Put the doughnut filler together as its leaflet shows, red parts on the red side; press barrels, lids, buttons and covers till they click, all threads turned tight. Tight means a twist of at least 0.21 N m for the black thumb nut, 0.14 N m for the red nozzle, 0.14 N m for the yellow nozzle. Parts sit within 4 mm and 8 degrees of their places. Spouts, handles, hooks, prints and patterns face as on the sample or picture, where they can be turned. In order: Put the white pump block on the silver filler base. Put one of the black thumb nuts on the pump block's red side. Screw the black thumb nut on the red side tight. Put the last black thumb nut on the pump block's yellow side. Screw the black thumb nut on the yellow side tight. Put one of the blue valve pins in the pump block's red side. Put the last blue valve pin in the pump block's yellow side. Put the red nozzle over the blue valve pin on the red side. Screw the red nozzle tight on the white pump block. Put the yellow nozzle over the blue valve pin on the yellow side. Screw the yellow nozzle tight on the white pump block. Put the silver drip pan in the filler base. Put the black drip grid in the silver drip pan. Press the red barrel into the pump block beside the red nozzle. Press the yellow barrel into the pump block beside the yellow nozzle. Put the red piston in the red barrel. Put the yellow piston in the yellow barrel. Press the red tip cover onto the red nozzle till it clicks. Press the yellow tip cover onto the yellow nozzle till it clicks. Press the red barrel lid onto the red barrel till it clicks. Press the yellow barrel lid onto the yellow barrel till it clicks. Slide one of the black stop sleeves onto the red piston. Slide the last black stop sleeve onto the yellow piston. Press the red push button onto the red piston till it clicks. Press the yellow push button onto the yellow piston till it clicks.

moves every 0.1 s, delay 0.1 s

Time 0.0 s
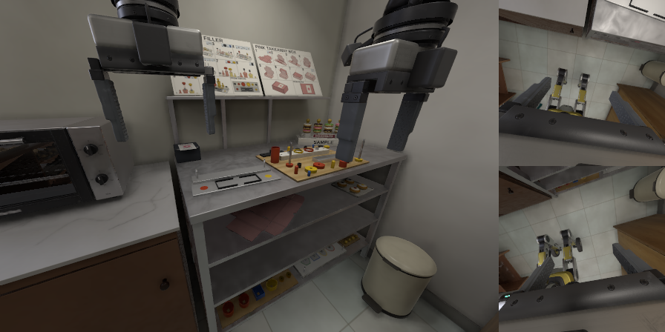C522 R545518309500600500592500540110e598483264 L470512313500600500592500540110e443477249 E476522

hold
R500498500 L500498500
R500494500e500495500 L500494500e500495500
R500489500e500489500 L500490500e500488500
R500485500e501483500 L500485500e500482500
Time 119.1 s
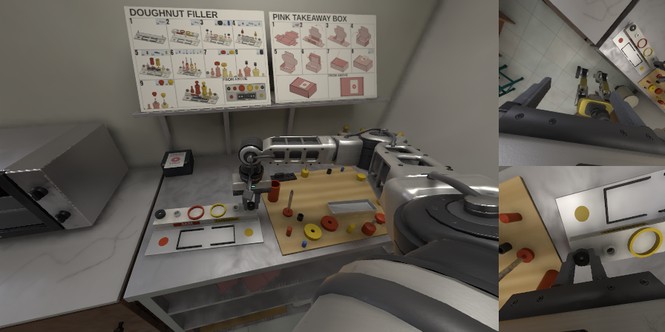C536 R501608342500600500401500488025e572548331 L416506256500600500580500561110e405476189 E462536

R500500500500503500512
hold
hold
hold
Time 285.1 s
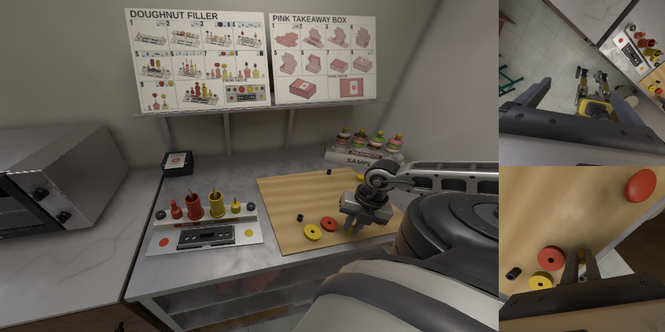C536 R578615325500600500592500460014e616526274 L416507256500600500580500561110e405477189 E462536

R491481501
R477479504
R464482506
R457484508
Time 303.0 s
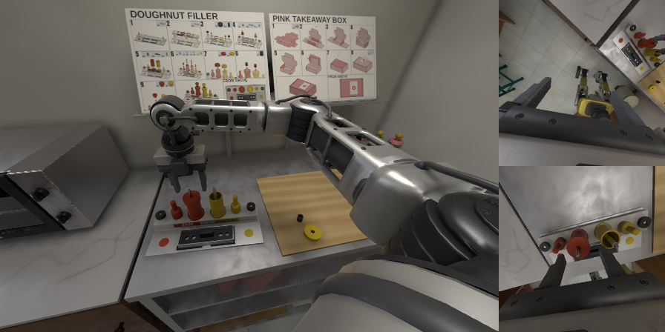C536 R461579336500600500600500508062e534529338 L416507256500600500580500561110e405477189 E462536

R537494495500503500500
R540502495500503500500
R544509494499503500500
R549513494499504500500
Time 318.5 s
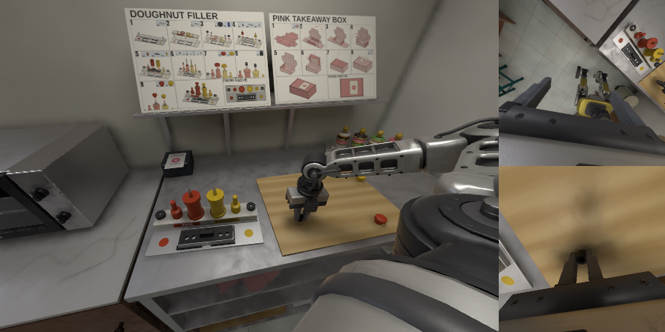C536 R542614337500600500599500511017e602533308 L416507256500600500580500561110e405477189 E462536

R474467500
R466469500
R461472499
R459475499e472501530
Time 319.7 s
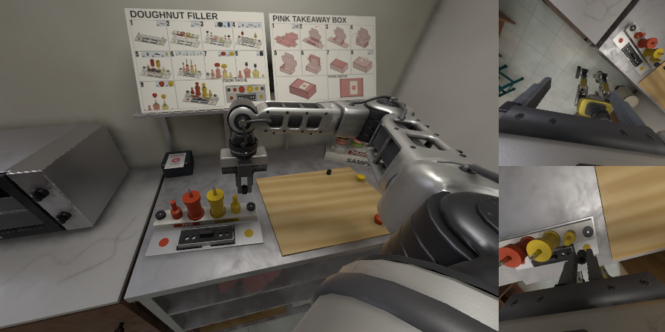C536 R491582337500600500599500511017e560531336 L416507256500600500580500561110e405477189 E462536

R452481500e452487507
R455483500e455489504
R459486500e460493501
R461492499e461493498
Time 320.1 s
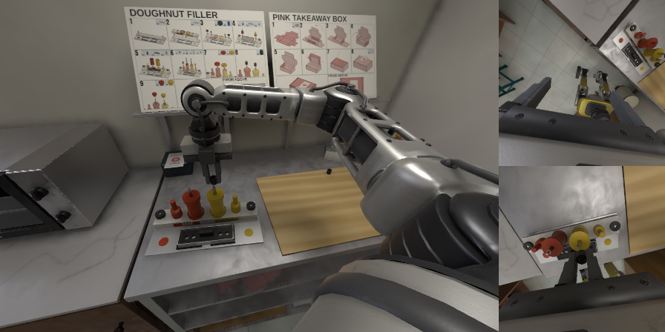C536 R471575337500600500599500512017e540527339 L416507256500600500580500561110e405477189 E462536

R464497500
R473504500
R485512500
R495514500
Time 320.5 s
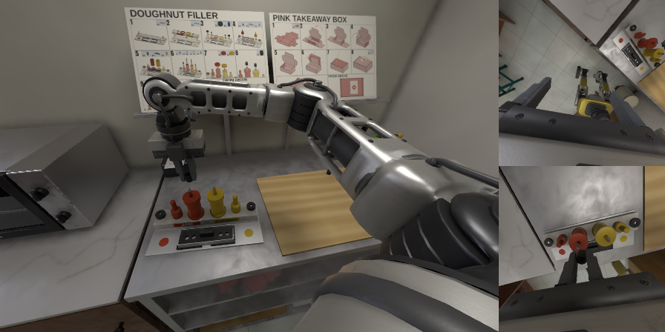C536 R457574337500600500599500512017e529526337 L416507256500600500580500561110e405476189 E462536

R499510500
R500507500
R500505500
hold
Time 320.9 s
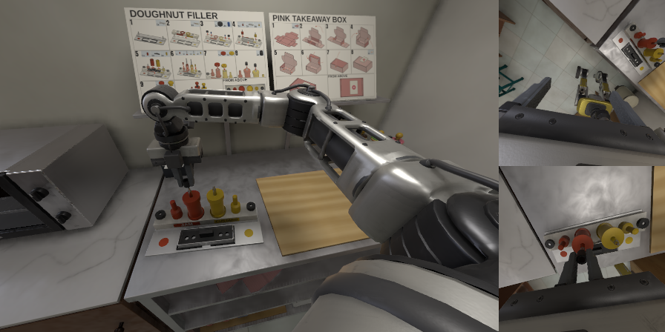C536 R456578337500600500599500512017e528528337 L416507256500600500580500561110e405476189 E462536

hold
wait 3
R501501500
R501503500
R501508500
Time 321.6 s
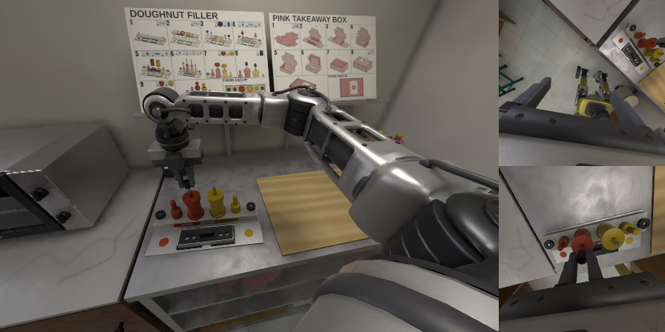C536 R457579337500600500599500512017e529528337 L416507256500600500580500561110e405476189 E462536

R500511500
R500510500
R500507500
R500504500
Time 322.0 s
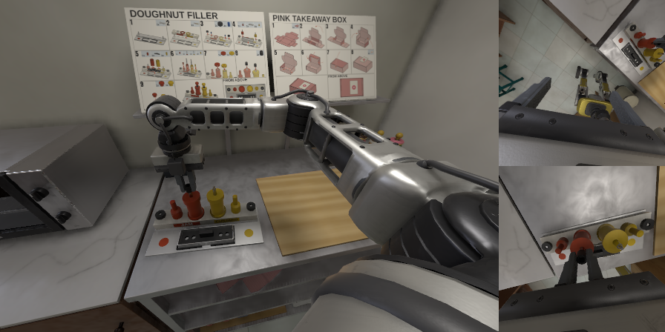C536 R457583337500600500599500512017e529530338 L416507256500600500580500561110e405476189 E462536

hold
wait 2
R500501500
R500503500
R500507500
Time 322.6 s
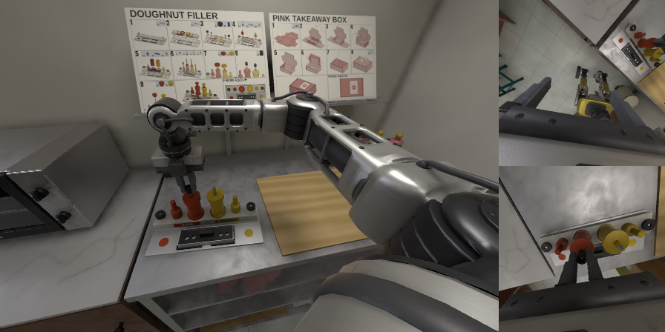C536 R457584337500600500599500512017e529531338 L416507256500600500580500561110e405476189 E462536

R500510500
R500511500
R500509500
hold
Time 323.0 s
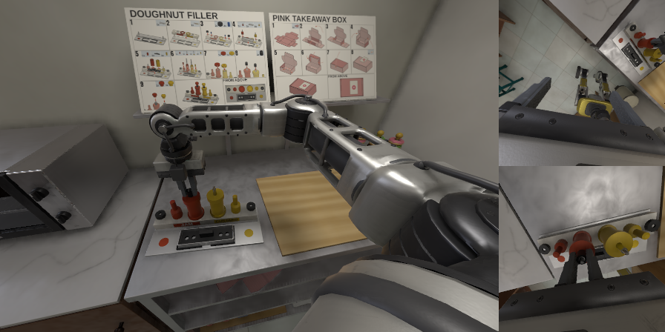C536 R457588337500600500599500512017e529533338 L416507256500600500580500561110e405476189 E462536

hold
hold
R500500500
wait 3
R500500500500500500512
hold
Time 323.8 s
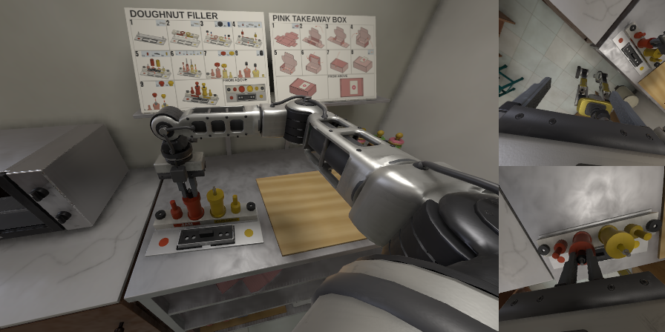C536 R457588337500600500599500512028e529532338 L416507256500600500580500561110e405476189 E462536

hold
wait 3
R500491500500501500500
R503480501501502500500
R511474506501504500500
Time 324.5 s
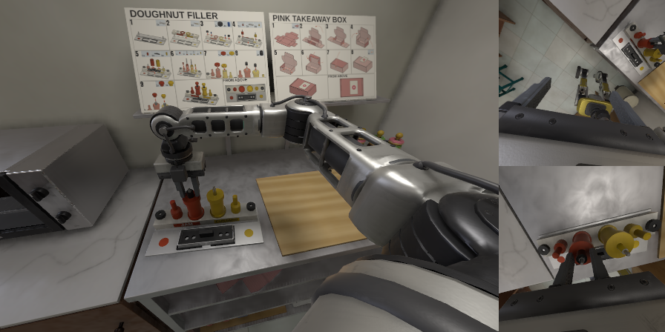C536 R457585337500600500599500511029e529531338 L416507256500600500580500561110e405476189 E462536

R521474511502507500500
R530483515502508500500
R536495517502507500500
R540503519502507500500
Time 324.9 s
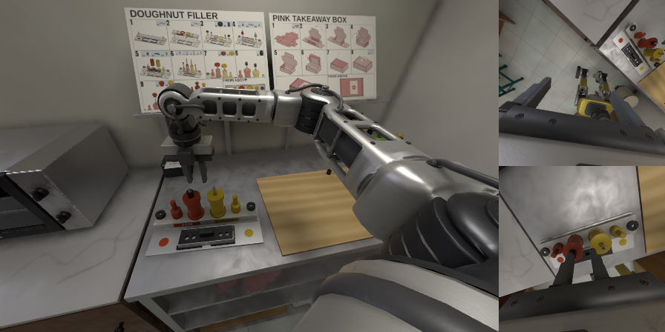C536 R467577342500600503600500501029e541528339 L416507256500600500580500561110e405477189 E462536

R543508521501507500500
R546511522501508499500
R547512523502508499500
R548511523502507499500
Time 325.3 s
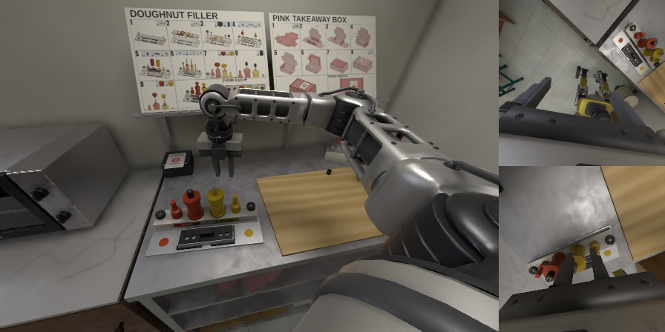C536 R486580351501600506599500489029e560530337 L416507256500600500580500561110e405477189 E462536

R549511523502507500500
R548511523502507500500
R548511523502507499500
R548511523502508499500
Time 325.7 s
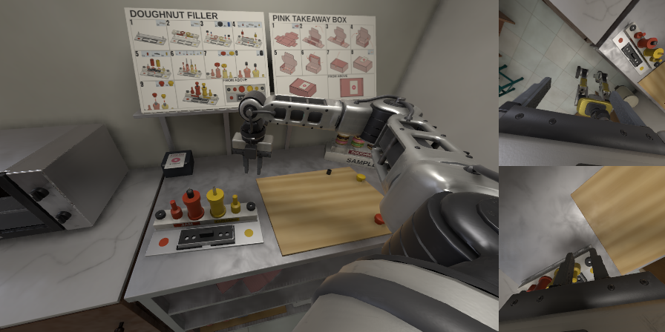C536 R508585361501600509598500479029e576532330 L416507256500600500580500561110e405477189 E462536

R549512523502508499500
R549511523502507499500
R548511523502507499500
R548511522502508499500
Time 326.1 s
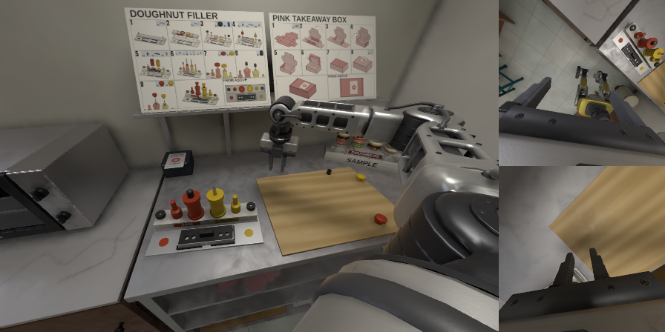C536 R529590371504599511595500468029e587534323 L416507256500600500580500561110e405477189 E462536

R548511523502508499503
R548511523502507499500
R548511522502507499500
R547511522502508499500
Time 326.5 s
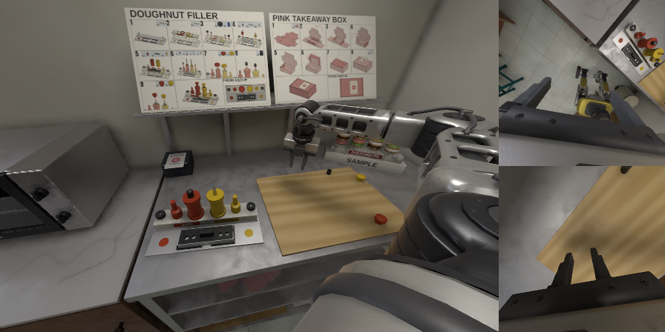C536 R551595381506599513590500457032e593534318 L416507256500600500580500561110e405477189 E462536

R547511522502508499500
R547512522502507499500
R547512522502507499500
R547512522502507498500
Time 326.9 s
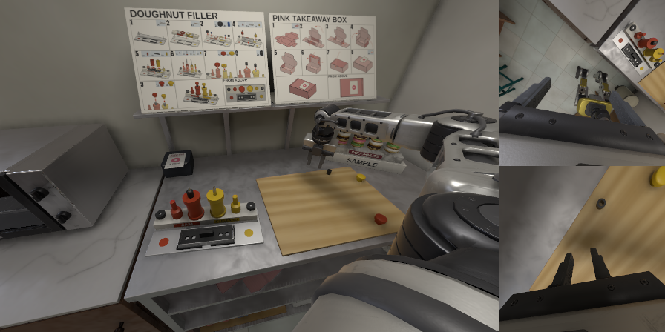C536 R572600391509599515585500447032e594535317 L416507256500600500580500561110e405477189 E462536

R545513521502507498500
R536516517502506499500e490502509 Le500500500
R524517512501504499500
R512511507501502499500
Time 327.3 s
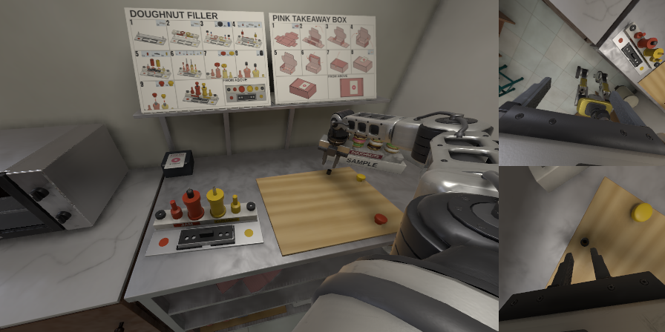C536 R589607399512598516579500439032e590536321 L416507256500600500580500561110e405476189 E462536

R504507502
R500503500
hold
hold
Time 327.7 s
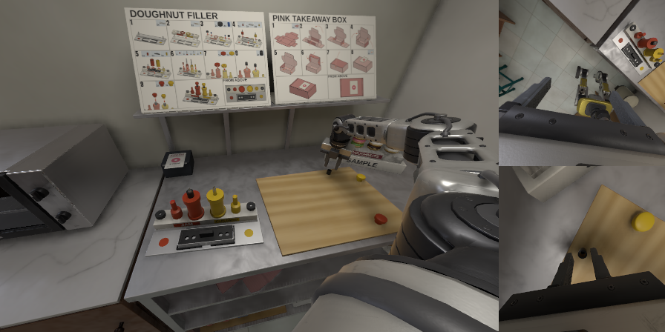C536 R591609400513598516579500438032e589537322 L416507256500600500580500561110e405476189 E462536

hold
R499505500
R499511500
R499515500
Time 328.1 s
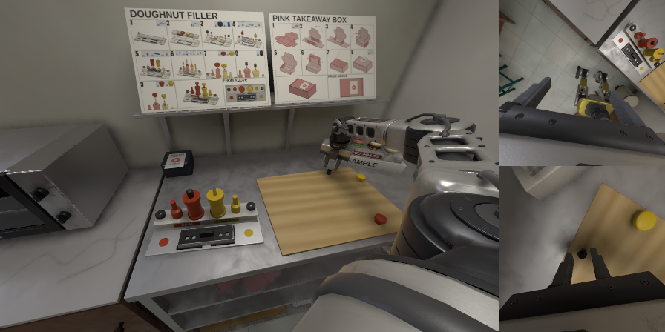C536 R591612400513598516579500438032e589537322 L416507256500600500580500561110e405476189 E462536

R500515500
R500511501
R500506500
R500503500
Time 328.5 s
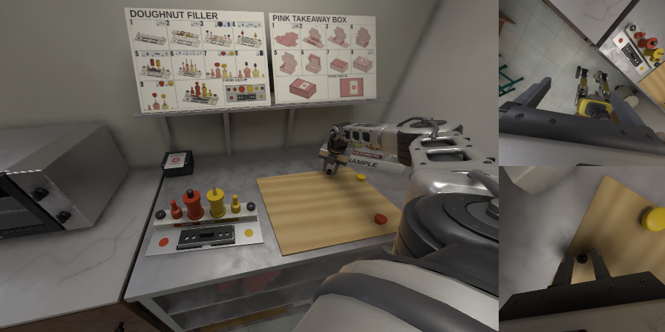C536 R591617400513598516579500438032e587539323 L416507256500600500580500561110e405476189 E462536

R500501500
hold
R500500500500500500467
hold
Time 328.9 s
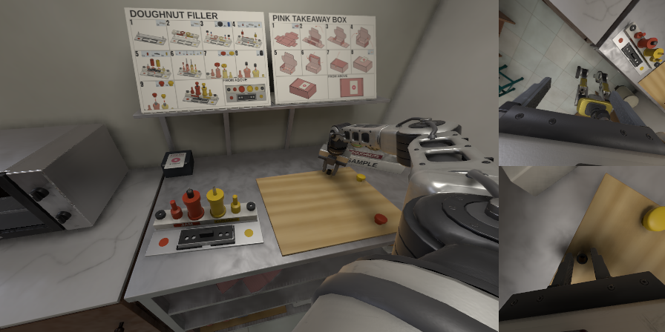C536 R591617400513598516579500438018e587539323 L416507256500600500580500561110e405476189 E462536

hold
hold
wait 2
R495491497
R487483493
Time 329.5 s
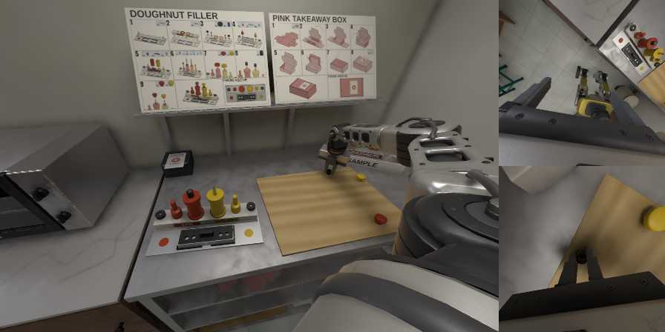C536 R590616399513598516579500438018e588538322 L416507256500600500580500561110e405476189 E462536

R474480487
R462482481
R456483477
R455484476
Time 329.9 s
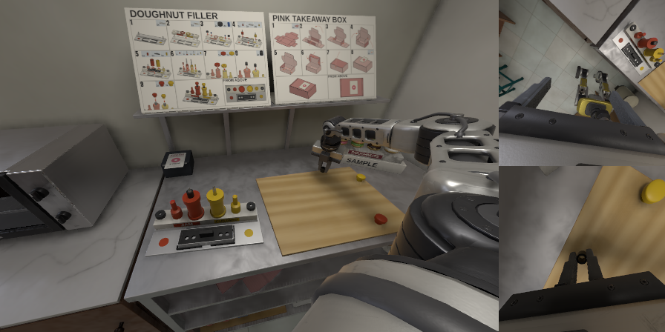C536 R575607392513598517578500438018e594535318 L416507256500600500580500561110e405476189 E462536

R455484476
R456485477
R455485477
R454485476
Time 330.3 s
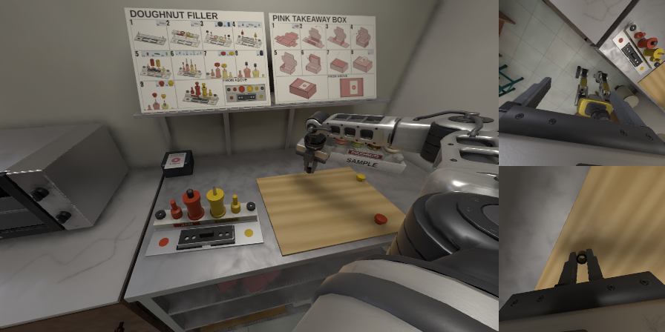C536 R556600382513598517578500438018e594534318 L416507256500600500580500561110e405476189 E462536

R454485476
R454485476
R454485476e484496514
R454485476e481495516
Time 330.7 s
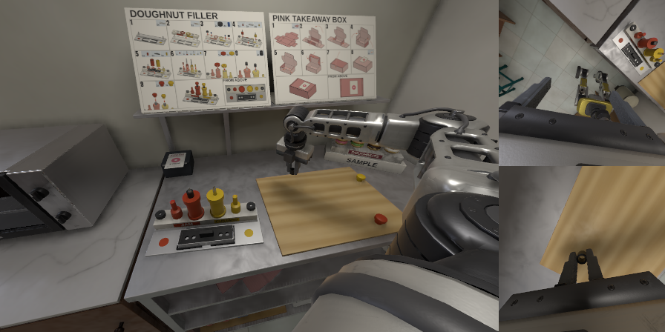C536 R535594371513598517578500438018e588534323 L416507256500600500580500561110e405477189 E462536

R454485476e477497517
R454486476e474498518
R455485477e471496516
R456485477e468495516
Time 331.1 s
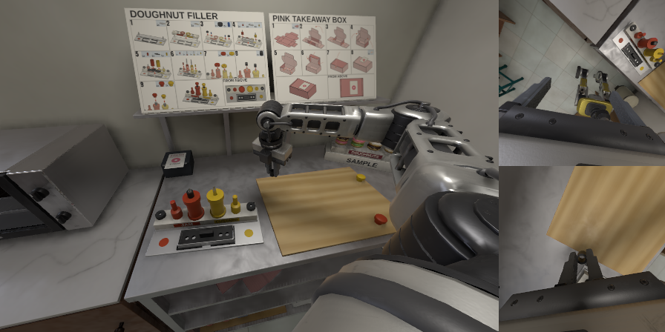C536 R515587361513598516578500438018e577532330 L416507256500600500580500561110e405477189 E462536

R455485477e464494516
R455486477e463494514
R456487477
R457487477
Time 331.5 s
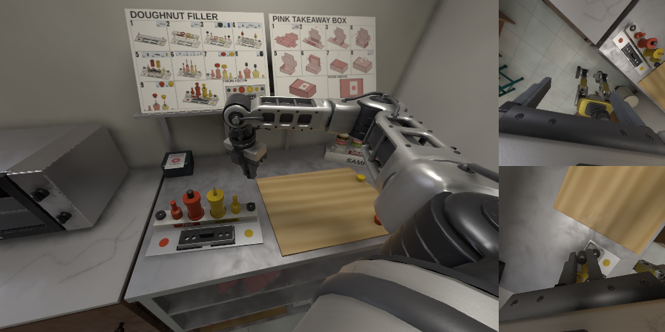C536 R496581350513598516578500438018e560530336 L416507256500600500580500561110e405477189 E462536

R456486477
R457488478
R464492481
R474496486
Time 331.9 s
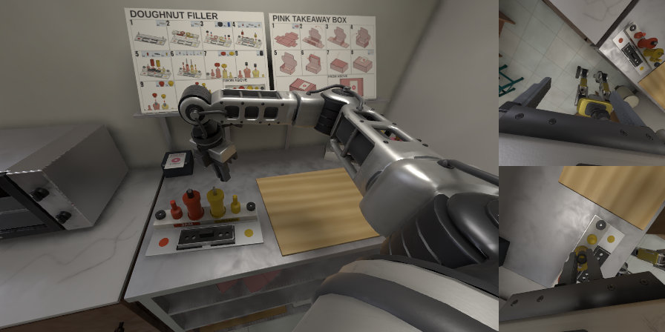C536 R478576341514598516578499438018e542528339 L416507256500600500580500561110e405476189 E462536

R486502493
R496507498
R500508500
R501505500
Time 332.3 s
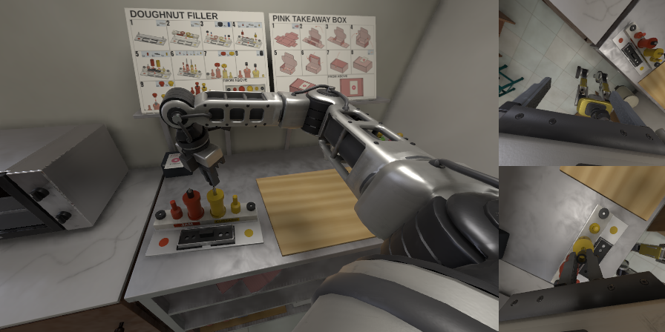C536 R474578339513598516579500438018e538528339 L416507256500600500580500561110e405477189 E462536

R501503500
hold
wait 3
R500501501
R500502501
